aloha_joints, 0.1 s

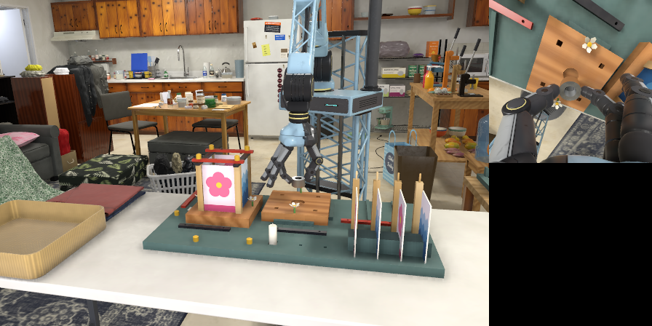R joints -29 41 -2 109 2 30 65, 613 287 141, -1 -1 -100, 78 -62 0, 36, tips 0 -32 176, 30 97 176, 0 28 178, -30 103 174. Torso joints 607. Base. Camera 1642 988 542, -71 -64 -27, -66 75 -3
[-0.501, 0.713, -0.026, 1.909, 0.026, 0.531, 1.128, 0.24, 0.000, -0.032, 0.176, 0.030, 0.097, 0.176, 0.000, 0.028, 0.178, -0.030, 0.103, 0.174, 0.607, 0.000, 0.000, 0.000]

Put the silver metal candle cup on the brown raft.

[-0.504, 0.769, -0.030, 1.908, 0.029, 0.467, 1.128, 0.14, 0.000, -0.021, 0.172, 0.030, 0.098, 0.175, 0.000, 0.010, 0.172, -0.030, 0.108, 0.170, 0.608, 0.000, 0.000, 0.000]
